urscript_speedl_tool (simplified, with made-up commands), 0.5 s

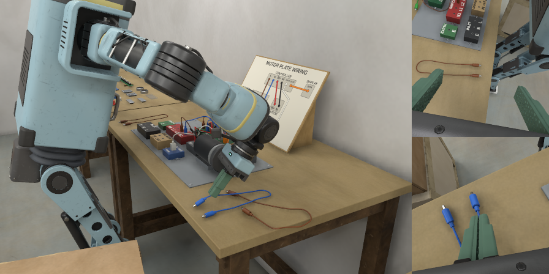R 21 481 874, -56 81 -16, -27 0 96, 0. L -397 268 1643, 32 71 -62, -88 -1 -47, 99. Base. Camera 518, 0 35 94, 100 0 0

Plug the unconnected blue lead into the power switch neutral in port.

right: speedl(in_tool([-0.021, 0.013, 0.027, -0.08, 0.01, 0.12]), a=5)
right: rq_move(254)
left: speedl(in_tool([0.000, 0.000, 0.000, 0.00, 0.00, 0.00]), a=5)
left: rq_move(25)
set_base([0.000, 0.000, 0.000])
